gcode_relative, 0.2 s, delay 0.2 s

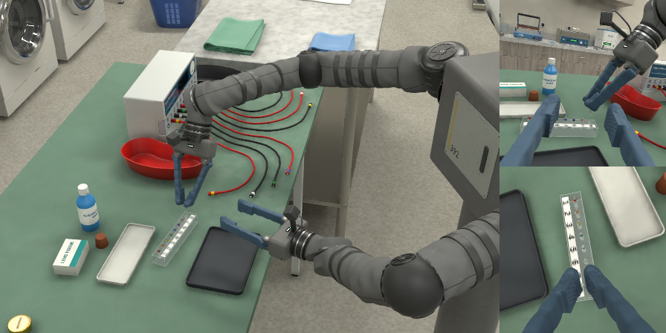R 678 -274 82, 31 39 -87, 78 -62 0, 5. L 584 -124 140, 67 -74 0, -74 -67 0, 53. Camera 819 1003 1130, -19 -78 -60, -97 24 -2

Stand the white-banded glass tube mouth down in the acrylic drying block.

T1 G91 G1 X0.2 Y0.0 Z-0.5 A0.0 B0.0 C0.0 S6.3
T2 G91 G1 X0.0 Y-0.1 Z0.0 A0.0 B0.0 C0.0 S61.3
